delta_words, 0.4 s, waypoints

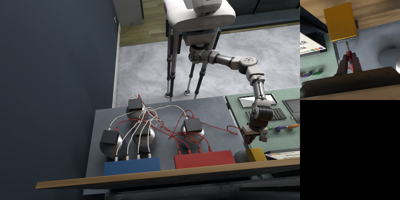R 502 872 242, 3 95 -31, -100 1 -8, 15. Base. Camera 1910, -8 84 54, 100 9 0

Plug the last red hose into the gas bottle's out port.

R right 1 near 8 close 15 B500500500
